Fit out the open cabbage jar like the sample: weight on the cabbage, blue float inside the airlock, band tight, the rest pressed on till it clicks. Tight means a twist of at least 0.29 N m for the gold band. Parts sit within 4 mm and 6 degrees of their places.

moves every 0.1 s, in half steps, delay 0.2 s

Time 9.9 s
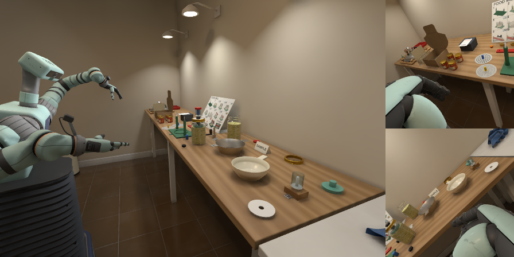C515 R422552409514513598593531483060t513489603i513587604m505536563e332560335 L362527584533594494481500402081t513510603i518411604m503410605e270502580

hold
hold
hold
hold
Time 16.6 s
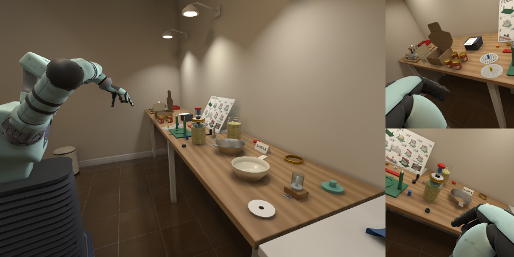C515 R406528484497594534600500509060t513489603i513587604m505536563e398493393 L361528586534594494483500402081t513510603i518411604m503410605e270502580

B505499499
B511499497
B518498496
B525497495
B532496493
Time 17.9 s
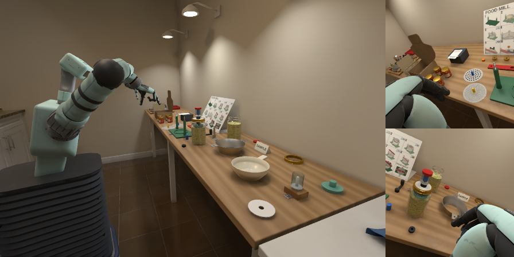C515 R447528493499594534600500503060t513489603i513587604m505536563e436493404 L408528598534594492477500403081t513510603i518411604m503410605e321502599

B565492486
B566492486
B566492486
B565493486
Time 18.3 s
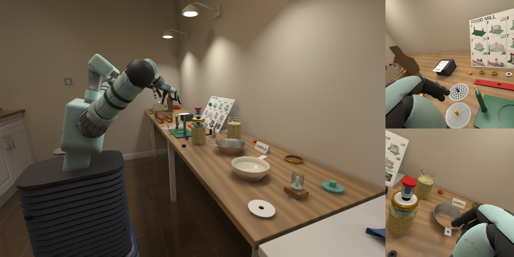C515 R475528498500594534600500499060t513489603i513587604m505536563e460493409 L441528604533594491472500404081t513510603i518411604m503410605e354502609

B563493487
B561493487
B558493487
B554494488
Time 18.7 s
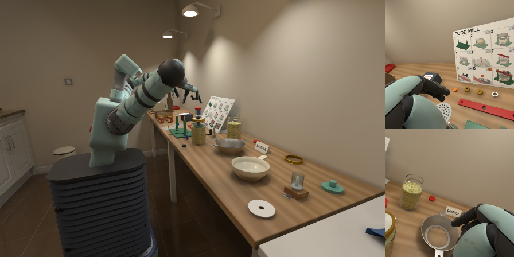C515 R503528502501594534600500495060t513489603i513587604m505536563e484493413 L474528609533594489468500405081t513510603i518411604m503410605e386502617

B550494490
B545494491
R496496498 B539495491
B534496492
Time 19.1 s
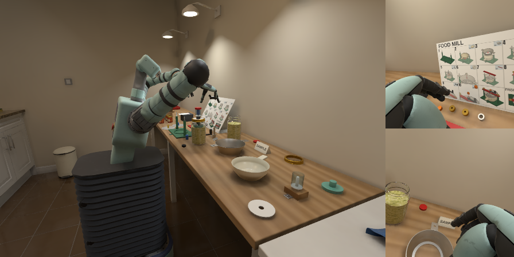C515 R527528503503594534600500491060t513489603i513587604m505536563e504493415 L501528612532594488465500406081t513510603i518411604m503410605e412502623

B528497494
B522498496
B515499497
B508499498
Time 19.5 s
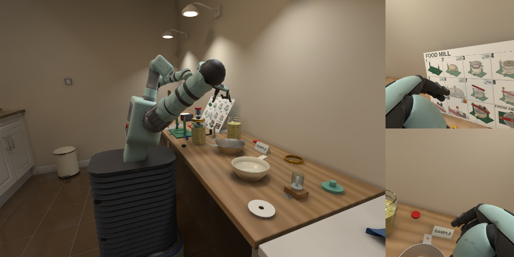C515 R541528504503594534599500489060t513489603i513587604m505536563e515493417 L517528613532594488463500407081t513510603i518411604m503410605e427502626

hold
hold
hold
hold
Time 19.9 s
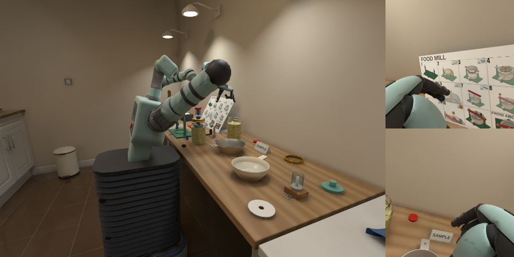C515 R543528504504594534599500488060t513489603i513587604m505536563e516493417 L521528613532594488463501407081t513510603i518411604m503410605e430502626

hold
R514508482500502500500t500504501i500497501
R526518459498504499500t500509502i500491502m500500499
R541528439498508499500t500501501i500498501m501500500
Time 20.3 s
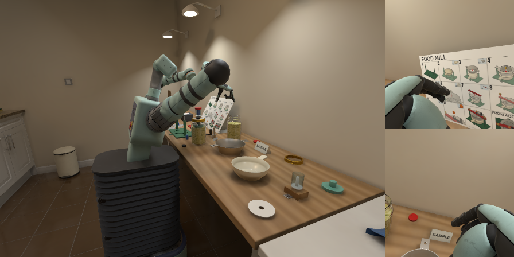C515 R544528504504594534599500488060t513490603i513587604m505536563e516494416 L521528614532594487463500407081t513510603i518411604m503410605e430502626

R552536428498510499500t500504500i500495500
R557540422498512499500t500507500i500493499
R557542422496512498500t500512500i500490499
R557542422496510498500t500512500i500490500m499500500
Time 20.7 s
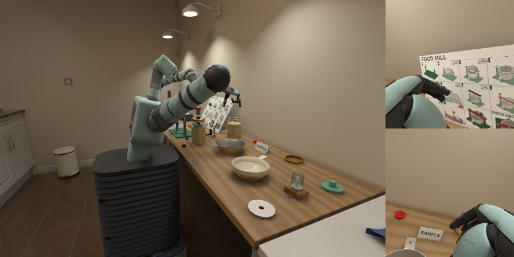C515 R554535490506594533598500482051t513495604i513581606m506536562e514501405 L521528613532594488463501407081t513510603i518411604m503410605e430502626

R557540422499508497500t500511500i500488500
R557540422501510498500t500511500i500494500
R557542422501510498500i500495500
R557540422502510496500t500502500i500497500
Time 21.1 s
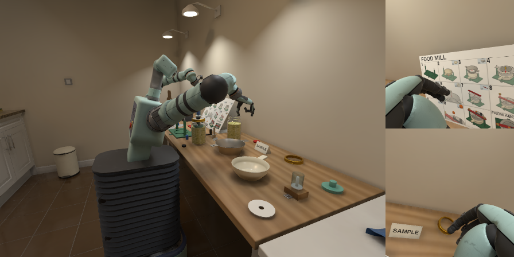C515 R567545473509595531597499475031t513509605i513567606m505536562e509509395 L521528613532594487463500407081t513510603i518411604m503410605e430502626

R557540422502510496500t500502500
R557540422499510497500t500505499i500493499
R558540424496510498500t501517497i502483496m500500498
R558540424496510500500t500503500i500497500m501500500
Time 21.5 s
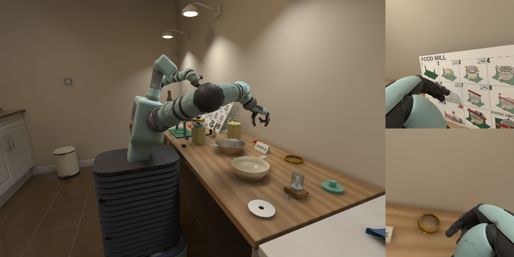C515 R580555456512594531595498468024t513514605i513563605m505536562e505514390 L521528613532594488463501407081t513510603i518411604m503410605e430502626

R558540424494510500500t500497501i500505501e512502507
R558540424494510500500i499510502m500500501
R557538426493510501500
R557540426490510502500t500498500
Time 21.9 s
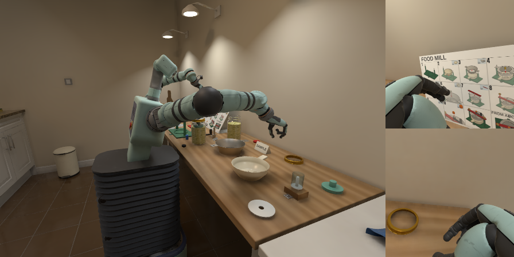C515 R594565438514595527592497461016t513519604i513559605m506536562e506516390 L521528613532594488463501407081t513510603i518411604m503410605e430502626

R559540427488510504500
R559538427482512506500
R560538430477512508500
R559538431476512510500
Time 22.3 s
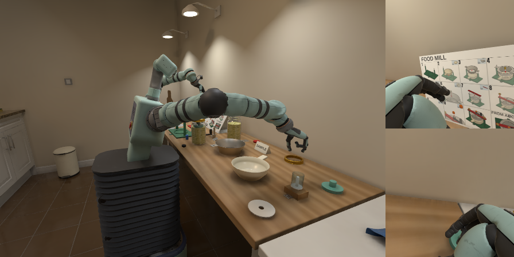C515 R607575421512598518589497455021t513516605i513563605m505536562e514518395 L521528613532594488463501407081t513510603i518411604m503410605e430502626

R555534436476512510500
R542526452482508508500
R528516470488506504500
R512506486
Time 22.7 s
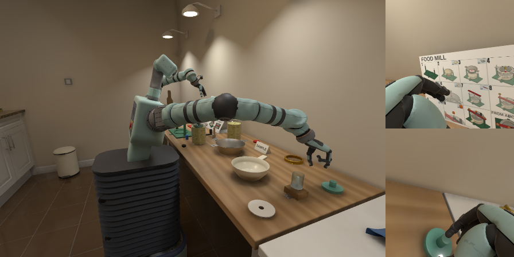C515 R619584405505600501585496448021t513516605i513563605m505536562e525524406 L521528613532594488463501407081t513510603i518411604m503410605e430502626

hold
hold
hold
hold
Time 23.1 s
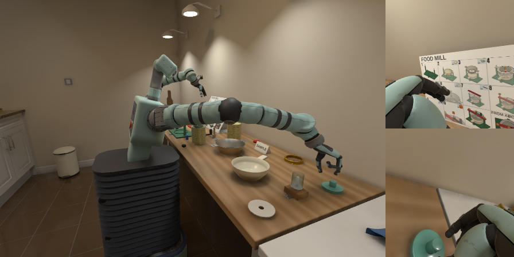C515 R622586402504600497584495447021t513516605i513563605m505536562e527526408 L521528613532594488463501407081t513510603i518411604m503410605e430502626

hold
hold
R498494504
hold
R497496501
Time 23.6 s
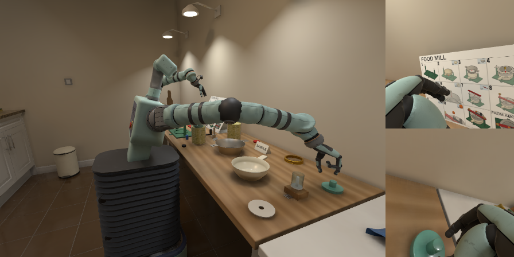C515 R622585402504600497584495447021t513516605i513563605m505536562e527526408 L521528613532594488463501407081t513510603i518411604m503410605e430502626

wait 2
R507502488
R516510478t500502500i500499500
R515522480t500506499i500495499
R508528486t500503500i500498500
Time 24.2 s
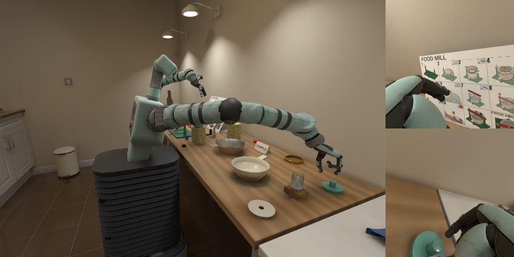C515 R623586400504600497584495447021t513516605i513563605m505536562e529529410 L521528613532594488463501407081t513510603i518411604m503410605e430502626

R500528494t500503500i500497500
R498522499t500506499i500495499m500500498
R497510501t500504500i500496500m500501500
R495502502t500504500i500496500m500500501
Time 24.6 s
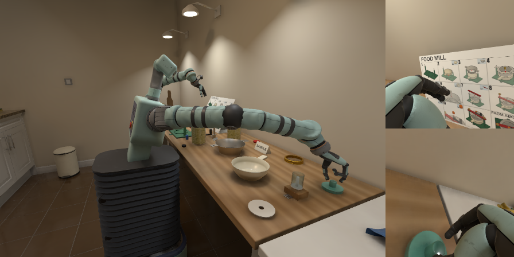C515 R626593398504600497584495447016t513520605i513560605m505536562e531534412 L521528613532594488463501407081t513510603i518411604m503410605e430502626

Rt500498501
Rt500497500i500496500m500500501
Rt500501500i500499500
Rt500506499i500496499m500500499
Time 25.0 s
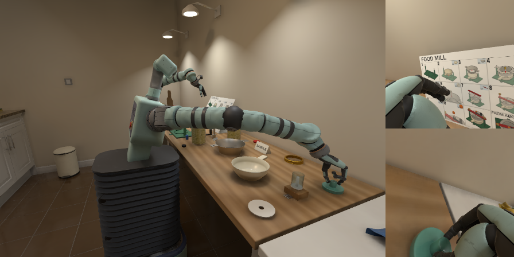C515 R626594398504600497584495447011t513523605i513556605m505536563e531534412 L521528613532594488463501407081t513510603i518411604m503410605e430502626

R497496501t501511498i501493498m500500497
Rt501512497i501490497
Rm500500497
R496496500i501490497m500500497
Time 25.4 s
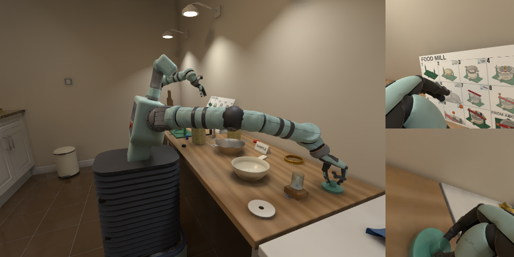C515 R626594398504600497584495447009t513524604i513554605m505536561e531534412 L521528613532594488463501407081t513510603i518411604m503410605e430502626

hold
R495484502m500500497
R494462504
R489448521500496500500
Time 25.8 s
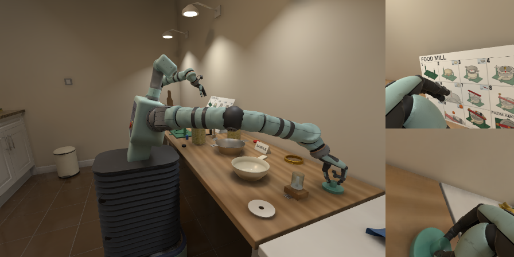C515 R626594398504600497584495447008t513525604i513554605m505537558e531533412 L521528613532594488463501407081t513510603i518411604m503410605e430502626

R479444550500490500500t500510497m500500498e489452491
R471448570500486500500
R467452584500484500500
R467454590500482500500m500501498
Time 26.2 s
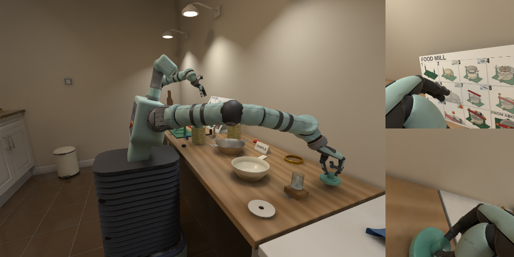C515 R623584405505600497587495451008t513525604i513554605m505537555e527524409 L521528613532594488463501407081t513510603i518411604m503410605e430502626

R466454592500482500500
R463456593501482503500
R463456593501482503500
R464458596500480500500
